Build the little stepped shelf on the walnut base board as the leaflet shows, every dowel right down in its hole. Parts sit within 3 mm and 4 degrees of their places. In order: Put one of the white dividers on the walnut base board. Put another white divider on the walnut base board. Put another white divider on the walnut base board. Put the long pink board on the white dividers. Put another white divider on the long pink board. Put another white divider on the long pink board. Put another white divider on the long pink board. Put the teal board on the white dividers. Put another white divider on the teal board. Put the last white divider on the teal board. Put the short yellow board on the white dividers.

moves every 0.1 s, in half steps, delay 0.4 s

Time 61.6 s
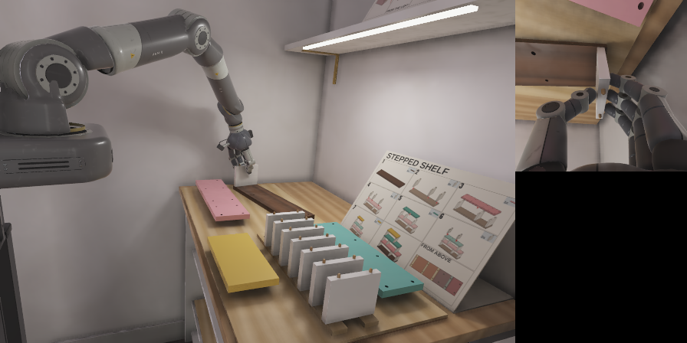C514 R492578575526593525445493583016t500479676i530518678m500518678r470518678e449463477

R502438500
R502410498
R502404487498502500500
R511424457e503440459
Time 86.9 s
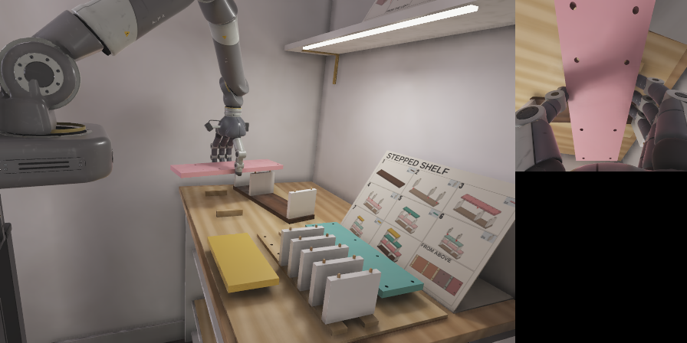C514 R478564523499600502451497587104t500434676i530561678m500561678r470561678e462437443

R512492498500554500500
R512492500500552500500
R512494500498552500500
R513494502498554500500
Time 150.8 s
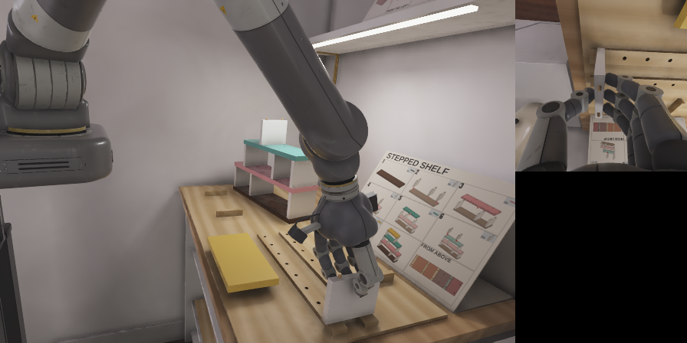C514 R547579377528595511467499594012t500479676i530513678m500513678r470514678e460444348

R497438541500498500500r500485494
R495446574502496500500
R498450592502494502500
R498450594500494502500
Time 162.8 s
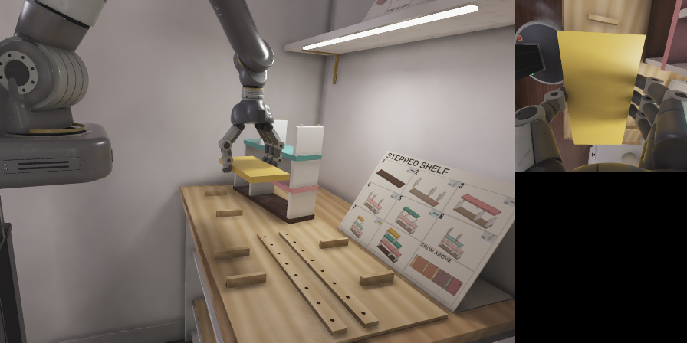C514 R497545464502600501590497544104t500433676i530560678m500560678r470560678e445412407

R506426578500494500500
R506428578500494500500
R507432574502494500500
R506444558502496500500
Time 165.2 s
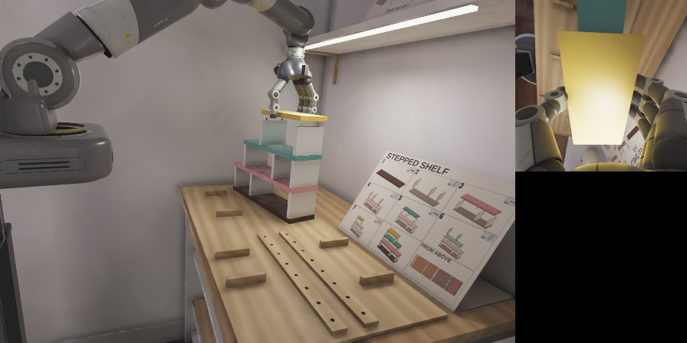C514 R528514520501600501586499552104t500433676i530560678m500560678r470560678e466441441

R500514500
hold
hold
R487492494
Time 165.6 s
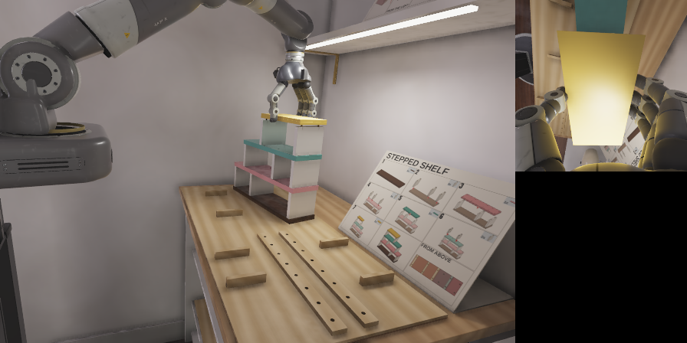C514 R528517520502600502586498552104t500433676i530560678m500560677r470560678e467440441

R469472487
R439464474e470442457
R412468463
R403476458
R408480461
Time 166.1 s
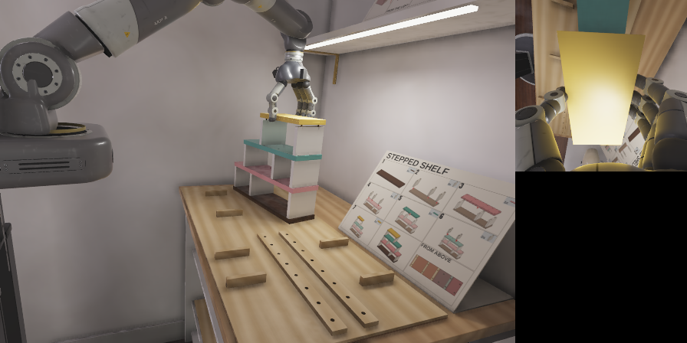C514 R527517520501600501586498552104t500433675i530559678m500560678r470560678e466439440

R425484469
R449488477
R476494490
R494498499
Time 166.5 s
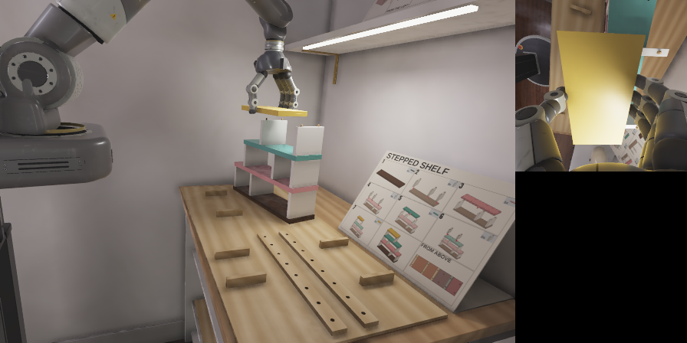C514 R508510512502600502586497552104t500433675i530559678m500560678r470560678e457425429

hold
hold
R526498510
R554500521
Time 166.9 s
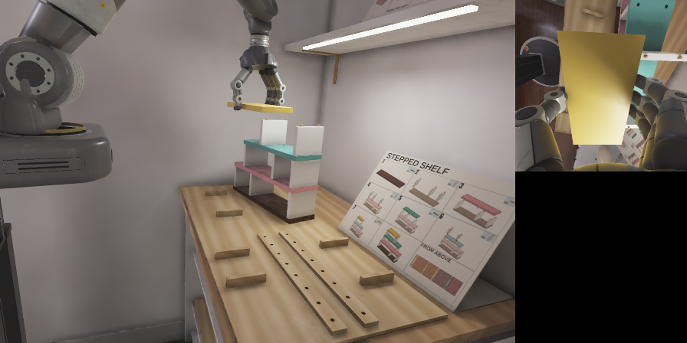C514 R499508508502600502586498552104t500433675i530559678m500560678r470560678e448417424

R572506530498500500500
R577506533
R579502533500500500500e550562544
R577504531e547566547
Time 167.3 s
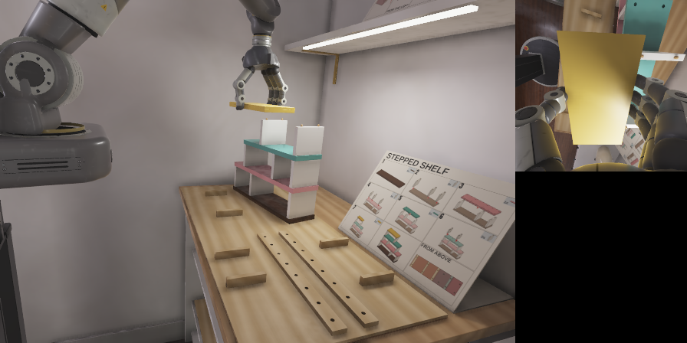C514 R502508509501600502586498552104t500433675i530559678m500560678r470560678e450418425

R564510527e534558543
R546516520
R524520510
R509526503
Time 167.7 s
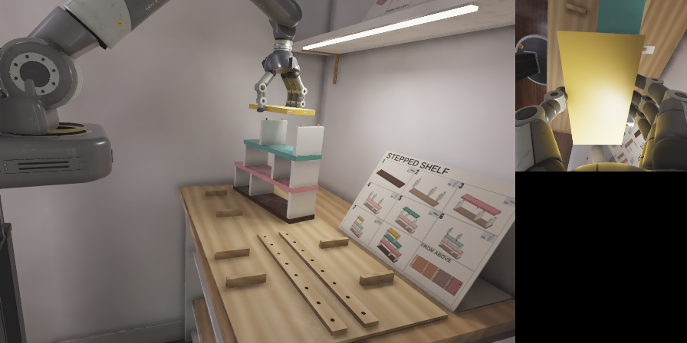C514 R519509516500600501586499552104t500433675i530559678m500560678r470560678e461430434

R502522500
R498518498
R498514500
R500514500
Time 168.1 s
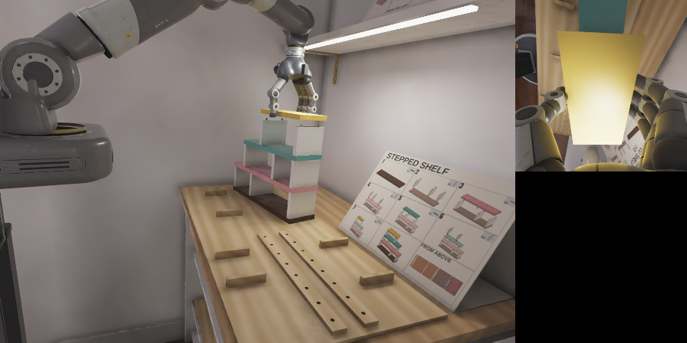C514 R528514520500600501586499552104t500433675i530559678m500560678r470560678e467441441

R500508500
hold
hold
R500504498t500528500i500486500m500485500r500485500
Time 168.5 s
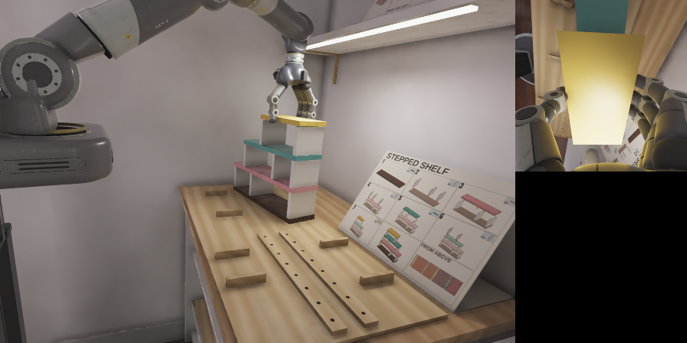C514 R528518520501600501586499552104t500433675i530559678m500560678r470560678e467441441

R500502498t500509500i500495500m500495500r500495500
Rt500499500i500501500m500501500r500501500
Rt500498500i500502500m500502500r500502500
R500500500t500497500i500503500m500503500r500503500
Rt500497500i500504500m500504500r500504500
Rt500492500i500510500m500510500r500510500
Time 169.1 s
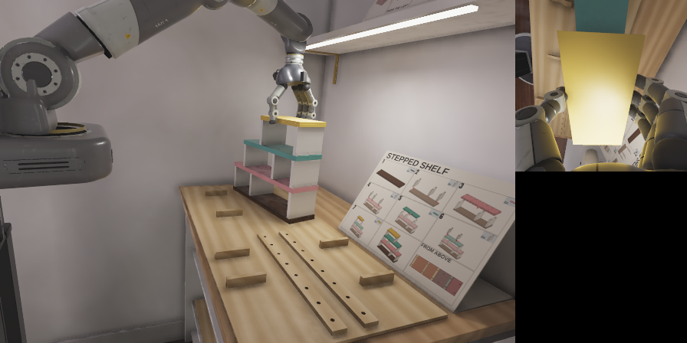C514 R528519520501600501586498552105t500432675i530560678m500560677r470560678e467441441

Rt500495500r500508500
Rt500498500
Ri500502500m500501500
hold
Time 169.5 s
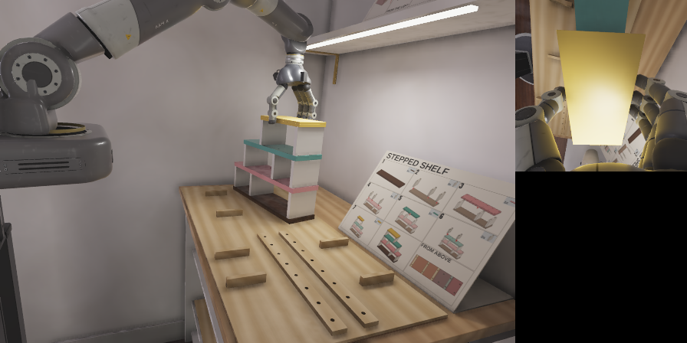C514 R528519520501600501586499552111t500429675i530563678m500563677r470564678e467441441

hold
Rt500500501
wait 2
Rt500501500
R500490498
R500468498
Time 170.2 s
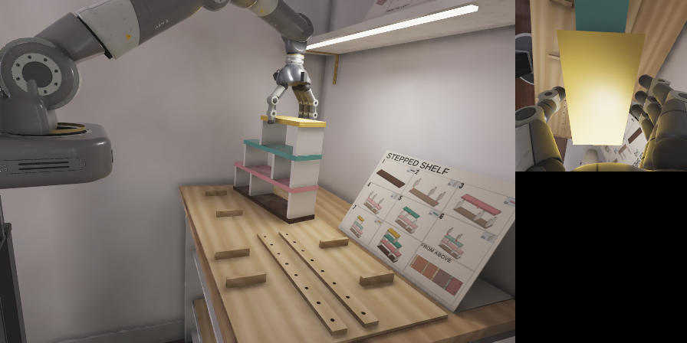C514 R528519520501600501586499552123t500426676i530572678m500572678r470571678e467442441

R491448497502500498500
R472442491508500490500
R456446481515500483500
R445450475519500480500
R446460479519500480500
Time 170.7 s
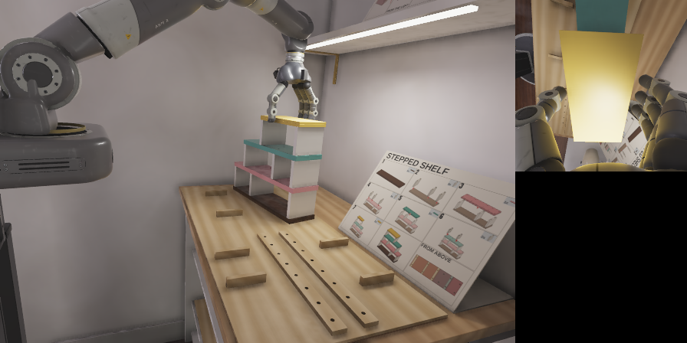C514 R528516520501600501586499552122t500427676i530572678m500572678r470571678e467441441

R457474485514500485500
R474484490509500492500e465468464
R489492496506500497500e489488482
hold
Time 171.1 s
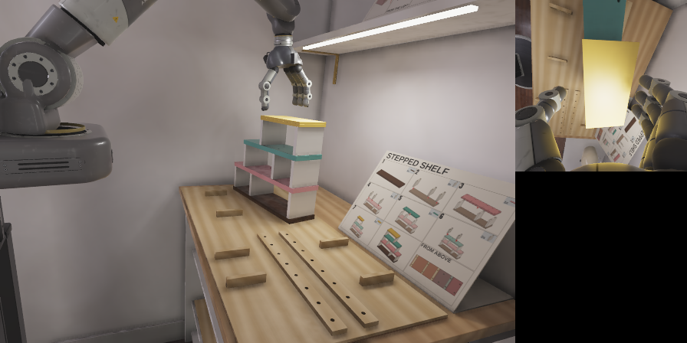C514 R520504517512599511585484551122t500427676i530572678m500571678r470571678e456424428

hold
hold
hold
hold
